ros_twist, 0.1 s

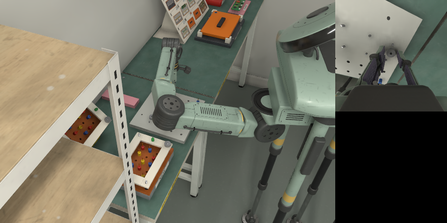R 586 -292 31, 0 0 -100, 4 -100 0, 31. Base. Camera 501 899 1094, 6 -71 -71, -100 -8 0

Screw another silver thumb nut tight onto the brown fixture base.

twist: {linear: {x: 0.001, y: 0.000, z: -0.036}, angular: {x: 0.00, y: 0.00, z: 0.00}}
gripper: {position: 0.031}
cmd_vel: {linear: {x: 0.000, y: 0.000}, angular: {z: 0.00}}
